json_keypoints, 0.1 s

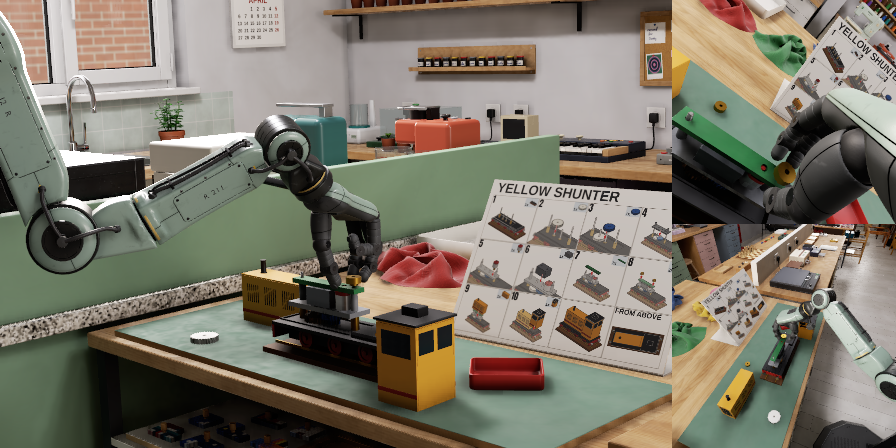R 545 -293 162, 6 -2 -100, 98 -17 6, 32, tips 19 32 149, 31 82 150, 8 84 151, -13 48 80. Camera -828 -1331 532, 78 60 -17, 60 -80 -4
{"arm": {"points": [538.5, -290.4, 281.7, 519.7, -288.4, 160.4, 570.8, -297.0, 163.4], "thumb": [18.8, 32.0, 148.7], "index": [31.0, 81.9, 150.1], "middle": [8.0, 84.1, 150.9], "ring": [-13.4, 48.3, 79.7]}}

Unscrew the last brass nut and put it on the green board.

{"arm": {"points": [550.7, -275.6, 280.9, 532.8, -273.3, 159.8, 581.3, -281.1, 162.4], "thumb": [19.0, 32.0, 148.8], "index": [30.9, 79.9, 150.4], "middle": [8.4, 80.4, 149.9], "ring": [-13.3, 48.3, 79.6]}}
